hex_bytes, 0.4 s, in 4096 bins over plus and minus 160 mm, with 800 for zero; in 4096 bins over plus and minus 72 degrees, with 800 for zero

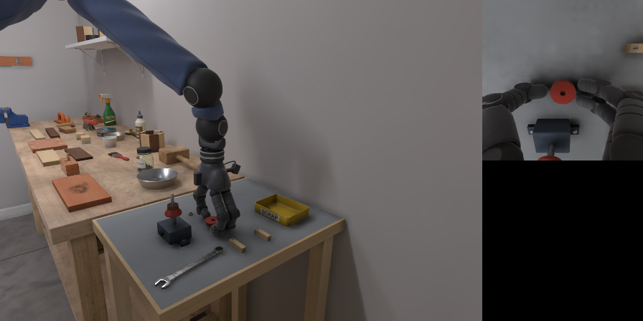R -70 398 722, 0 100 0, 58 0 -82, 48, tips 0 -36 158, 15 34 160, -15 34 160. Base. Camera 405, 0 29 96, 100 -1 0

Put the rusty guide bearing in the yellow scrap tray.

7FE800670800800800B1980080F802800800800800800800800800800
